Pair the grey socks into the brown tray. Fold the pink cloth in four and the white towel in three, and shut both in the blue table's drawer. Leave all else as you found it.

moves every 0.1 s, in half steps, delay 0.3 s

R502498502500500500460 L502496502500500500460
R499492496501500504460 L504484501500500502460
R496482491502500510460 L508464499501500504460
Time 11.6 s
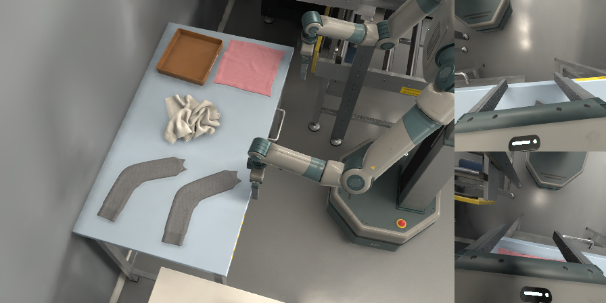C562 R564929582500600500477500403128e644890589 L510942450500600500477500403128e590870422

R490470481505500515460 L510440498501500508460
R487460474506500521468 L511420496504500509460
R482452467509500525500 L508406497504500511489
R479450463507500529500 L501400496505500513500
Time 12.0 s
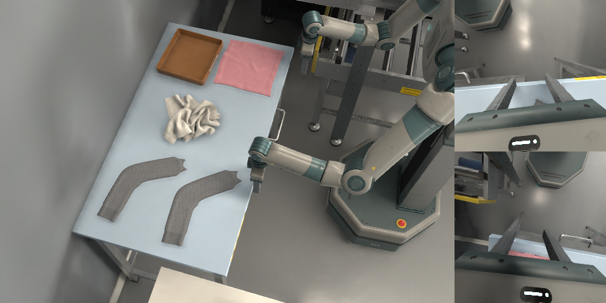C562 R563927581497600501477500403048e645890589 L510938450498600500477500403049e591870420

R479452463507500527500 L495406497504500511500
R480458467507500525500 L493418497504500511500
R485470474505500517500 L494440499
R491482485 L496462501
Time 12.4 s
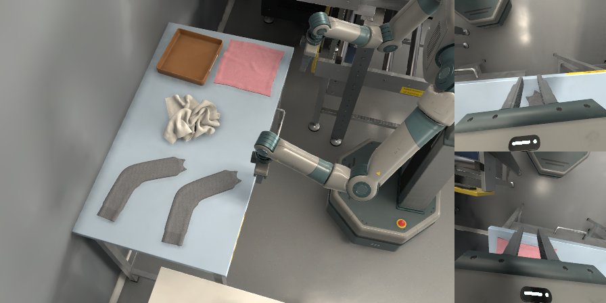C562 R560921577485599505477501403038e646891587 L511926449492600502477500403038e593869415

L500482500500500502500
hold
hold
hold
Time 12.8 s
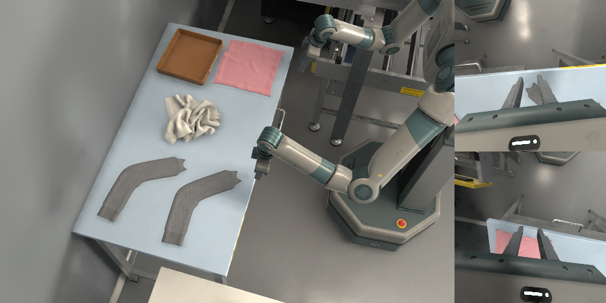C562 R558916573476597508477502403038e647891584 L509917449488599504477501403038e593867412

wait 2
R504498501 L505496503
R505496503
L505494503
hold
R504498501
hold
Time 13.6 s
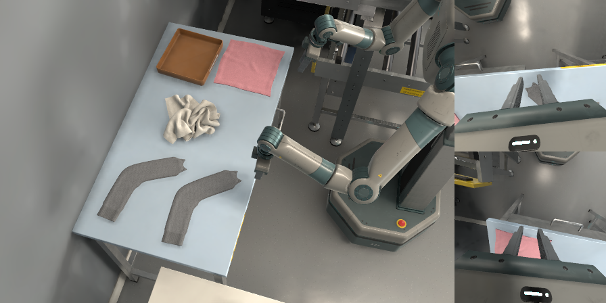C562 R558916573476597507477502403038e647891584 L510916449488599504477501403038e593867412

hold
hold
B501502499
B505506498
B510513496
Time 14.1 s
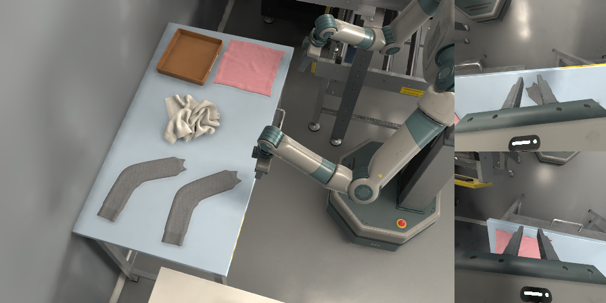C562 R558916573476597507477502403038e648891584 L510916449488599504477501403038e593867412

B515520494
B520527492
B525533490
B530539488
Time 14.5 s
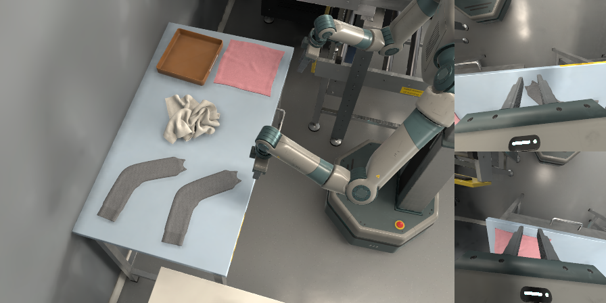C562 R555916571475597507476501403038e644891581 L505916448488599503476501403038e588867409

B534543486
B537548484
B540551483
B542555482
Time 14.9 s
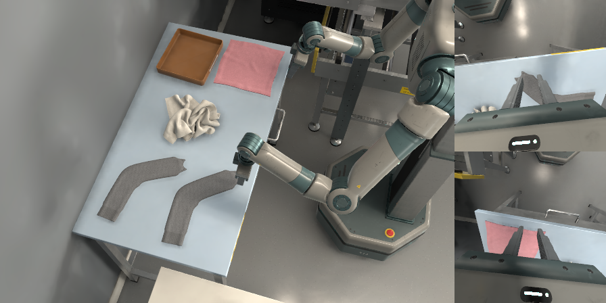C562 R542916562476597508473502404038e631891570 L488916441488599504473501404038e570867401

B544557482
B546559482
B547560481
B547560481
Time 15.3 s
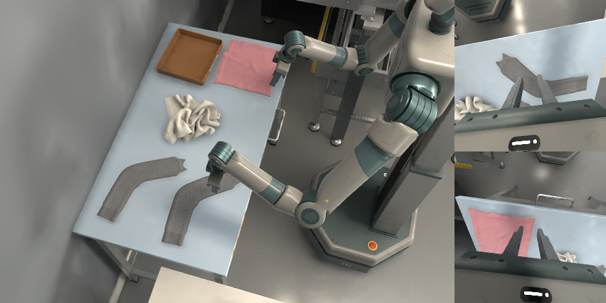C562 R525916554476597509469502405038e618891559 L466916435489599505469501405038e550867392

B546560481
B544558482
B542556482
B541552483
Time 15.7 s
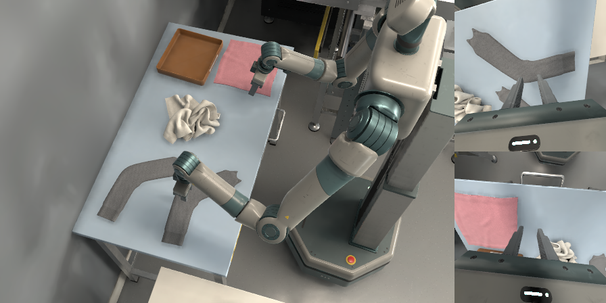C562 R501916541477597511463502407038e591891540 L435916426489599505463501407038e512867377

B538549484
B534544486
B530540487
B527534489
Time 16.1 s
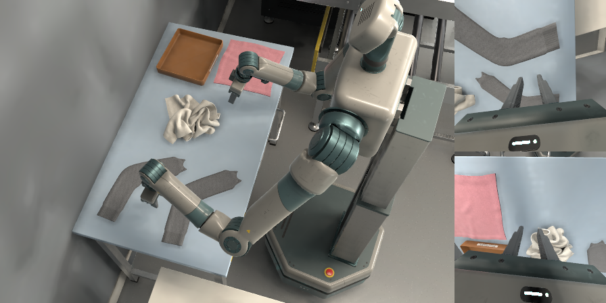C562 R481916533477597512459502409038e571892527 L410916421489599506459501409038e485867369

B522528491
B516522493
B511515495
B506508497
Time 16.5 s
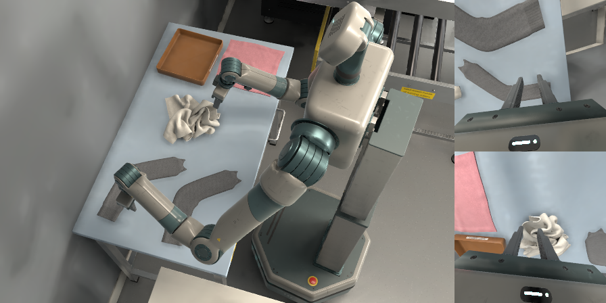C562 R469916528478597513456502410038e560892520 L394916418490599506456501410038e469867364

hold
hold
hold
hold
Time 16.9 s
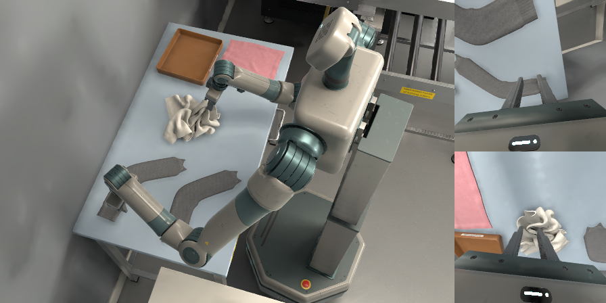C562 R464916526478597513455502411038e554892517 L388916418490599506455501411038e461868362

hold
hold
hold
hold
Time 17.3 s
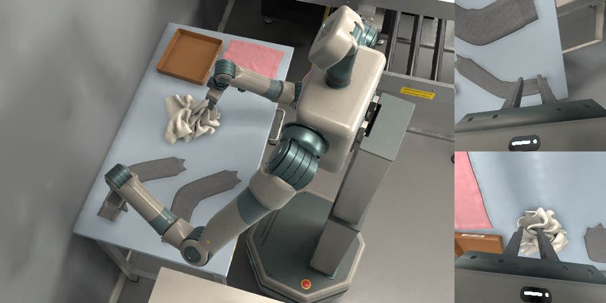C562 R464916527478597513455502411038e554891517 L388916418489599506455501411038e461867362

hold
R503498501e499492538
Re501484576
R501498502e500474607
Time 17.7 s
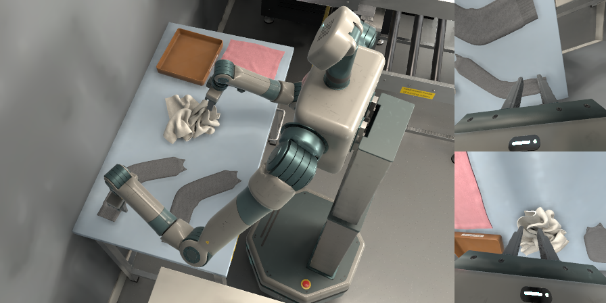C562 R464916526478597513455502411038e554891517 L388916418489599506455501411038e461867362

Re498464619
Re495456621
Re492450620
Re487444618
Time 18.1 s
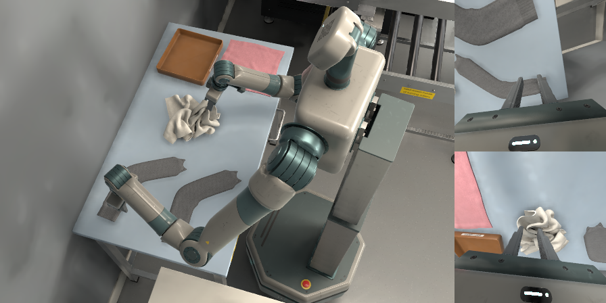C562 R464916526478597514455502411038e554889529 L388916418489599506455501411038e461867362

Re483438613
Re479432610
Re474426604
Re472420598
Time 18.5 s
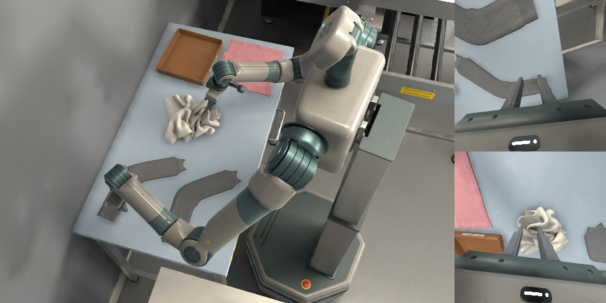C562 R464916526478596514455502411038e553881547 L388916418489599506455501411038e461867362

Re466416592
Re464412586
Re461410579
Re457408572
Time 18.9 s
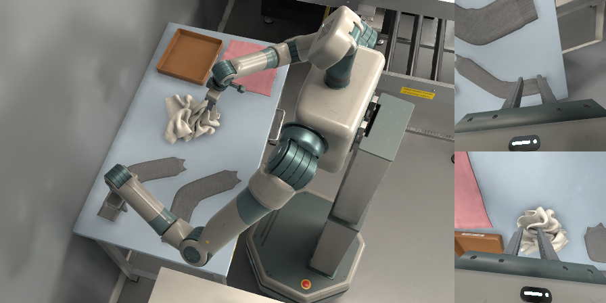C562 R464916526478596514455502411038e550873559 L388916418489599506455501411038e461867362

Re456406563
Re453402556
Re450400551
Re449400543
